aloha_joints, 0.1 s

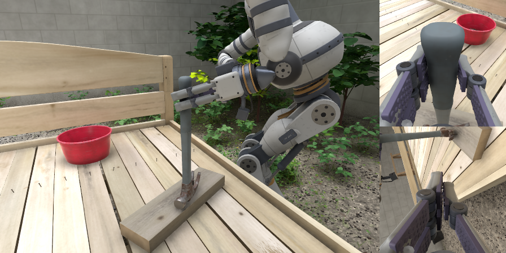R joints 87 27 73 133 10 29 -46, 192 139 254, -5 91 -40, -4 -40 -91, 0. L joints 17 124 84 123 -95 89 0, 219 500 333, 94 -4 -33, -4 -100 -1, 31. Torso joints 306. Camera 14 1058 470, 31 -89 -33, -95 -32 -1
[0.289, 2.162, 1.468, 2.146, -1.666, 1.562, -0.006, 0.26, 1.515, 0.474, 1.274, 2.329, 0.174, 0.505, -0.805, 0.00, 0.306]

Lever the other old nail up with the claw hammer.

[0.286, 2.160, 1.470, 2.146, -1.667, 1.553, -0.007, 0.52, 1.516, 0.474, 1.274, 2.329, 0.174, 0.506, -0.805, 0.04, 0.306]
